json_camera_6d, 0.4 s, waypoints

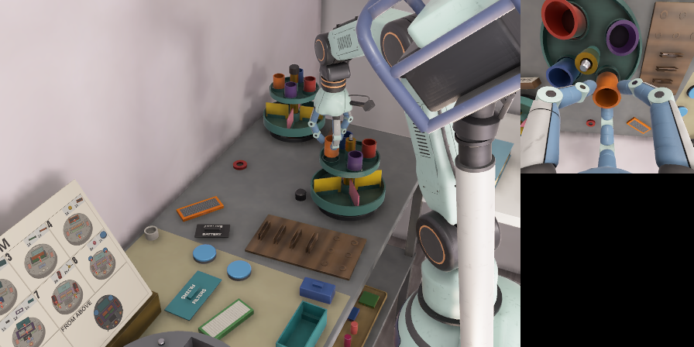R 181 -86 1523, 4 81 58, -80 38 -47, 31, tips 0 -24 146, 20 12 146, -20 11 146. Base. Camera 1025, -3 -81 -58
{"arm": {"position": [0.181, -0.086, 1.523], "rotation": [0.605, 0.443, -0.662, -0.795, 0.381, -0.471], "gripper": 0.031, "thumb": [0.000, -0.024, 0.146], "index": [0.020, 0.012, 0.146], "middle": [-0.020, 0.011, 0.146]}, "base": [0.000, 0.000, 0.000]}

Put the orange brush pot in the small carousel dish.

{"arm": {"position": [0.182, -0.079, 1.526], "rotation": [0.605, 0.444, -0.661, -0.795, 0.382, -0.471], "gripper": 0.017, "thumb": [0.000, -0.017, 0.143], "index": [0.009, 0.006, 0.141], "middle": [-0.010, 0.006, 0.142]}, "base": [0.000, 0.000, 0.000]}
